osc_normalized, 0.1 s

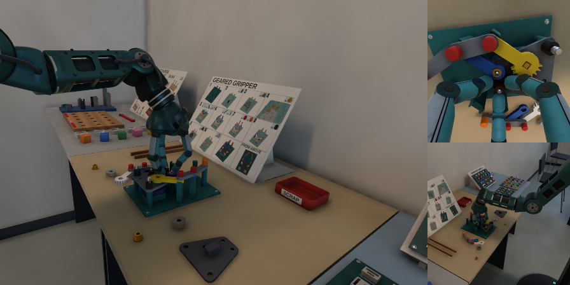R 563 -42 64, 0 0 -100, -66 75 0, 19, tips 0 -18 153, 16 9 152, -15 9 151. Base. Camera 203 -489 318, 73 61 -31, 66 -75 7

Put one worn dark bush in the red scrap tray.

[0.000, 0.000, 0.000, 0.000, 0.000, 0.000, 0.72, 0.000, 0.007, 0.000, 0.000, 0.000, 0.000, 0.000, 0.000, 0.000, 0.000, 0.000, 0.000]
